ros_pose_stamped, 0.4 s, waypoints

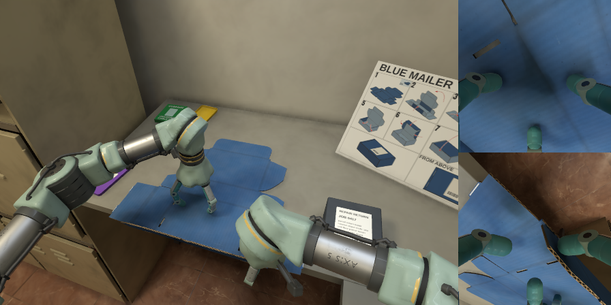R 469 -155 43, 37 10 -93, -34 94 -4, 52, tips 0 -33 134, 30 17 135, -30 17 136. L 583 55 17, -1 0 -100, 100 1 -1, 76, tips 0 46 146, 40 -23 146, -39 -23 147. Base. Camera 136 -226 615, 71 29 -64, 34 -94 -5
right_pose: {position: {x: 0.4687, y: -0.1550, z: 0.0431}, orientation: {x: -0.173, y: 0.966, z: 0.016, w: 0.193}}
right_gripper: {position: 0.0519}
right_thumb: {thumb_x: 0.0000, thumb_y: -0.0333, thumb_z: 0.1343}
right_index: {index_x: 0.0297, index_y: 0.0168, index_z: 0.1352}
right_middle: {middle_x: -0.0297, middle_y: 0.0175, middle_z: 0.1356}
left_pose: {position: {x: 0.5827, y: 0.0552, z: 0.0172}, orientation: {x: -0.703, y: -0.711, z: 0.005, w: 0.002}}
left_gripper: {position: 0.0761}
left_thumb: {thumb_x: 0.0000, thumb_y: 0.0458, thumb_z: 0.1461}
left_index: {index_x: 0.0404, index_y: -0.0234, index_z: 0.1462}
left_middle: {middle_x: -0.0395, middle_y: -0.0229, middle_z: 0.1465}
base: {forward: 0.0000, left: 0.0000, turn_left: 0.000}

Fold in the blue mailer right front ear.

right_pose: {position: {x: 0.5166, y: -0.1167, z: 0.0554}, orientation: {x: -0.477, y: 0.855, z: 0.051, w: 0.197}}
right_gripper: {position: 0.0521}
right_thumb: {thumb_x: 0.0000, thumb_y: -0.0338, thumb_z: 0.1348}
right_index: {index_x: 0.0291, index_y: 0.0163, index_z: 0.1354}
right_middle: {middle_x: -0.0299, middle_y: 0.0177, middle_z: 0.1357}
left_pose: {position: {x: 0.5827, y: 0.0543, z: -0.0034}, orientation: {x: -0.705, y: -0.709, z: -0.002, w: 0.000}}
left_gripper: {position: 0.0779}
left_thumb: {thumb_x: 0.0000, thumb_y: 0.0462, thumb_z: 0.1467}
left_index: {index_x: 0.0343, index_y: -0.0214, index_z: 0.1482}
left_middle: {middle_x: -0.0470, middle_y: -0.0278, middle_z: 0.1486}
base: {forward: 0.0000, left: 0.0001, turn_left: 0.000}
